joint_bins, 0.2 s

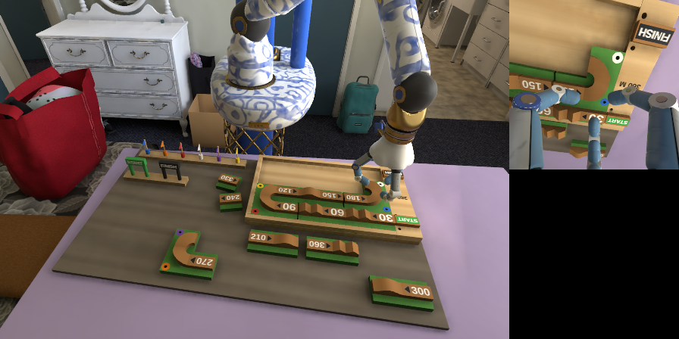R joints -61 49 -25 95 28 42 -44, 424 341 81, 0 -1 -100, 40 92 -1, 44, tips 0 -31 133, 26 15 132, -26 15 133. Torso joints 577. Base. Camera 982 78 594, -76 -5 -65, -7 100 0

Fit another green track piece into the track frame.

144 122 134 136 121 122 72 81 128 128 128 128 128 128 128 128 128 127 128 128 128
